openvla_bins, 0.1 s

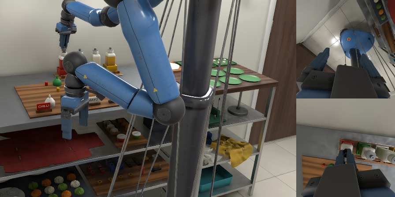R -454 -289 1945, -26 81 53, 69 -22 69, 11. L -240 99 1198, -7 92 38, 34 -33 88, 94. Base. Camera 673, 7 -92 -38

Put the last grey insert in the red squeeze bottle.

128 130 130 128 129 127 1 128 128 128 128 128 128 255 128 128 128
